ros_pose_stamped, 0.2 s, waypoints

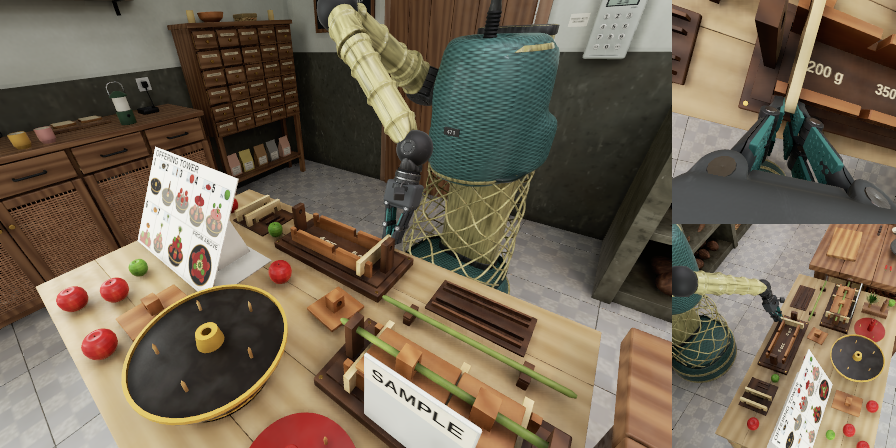R 684 156 64, 36 6 -93, 18 -98 0, 11. Base. Camera 1211 587 540, -52 -66 -54, -76 64 -5
pose: {position: {x: 0.6845, y: 0.1562, z: 0.0641}, orientation: {x: -0.979, y: -0.087, z: -0.183, w: 0.016}}
gripper: {position: 0.0108}
base: {forward: 0.0000, left: 0.0000, turn_left: 0.000}

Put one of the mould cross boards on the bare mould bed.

pose: {position: {x: 0.6850, y: 0.1561, z: 0.0563}, orientation: {x: -0.979, y: -0.088, z: -0.183, w: 0.016}}
gripper: {position: 0.0000}
